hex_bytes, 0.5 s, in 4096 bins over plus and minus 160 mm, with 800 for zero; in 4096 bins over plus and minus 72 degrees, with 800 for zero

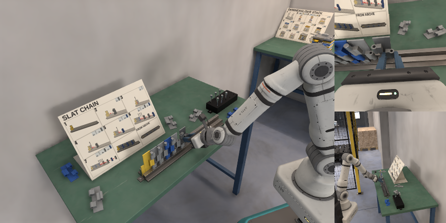R 50 712 779, -57 55 61, 73 0 69, 22. Base. Camera 782, -4 58 81, 100 6 0

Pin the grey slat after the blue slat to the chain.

8027507FA800800800FFF800800800
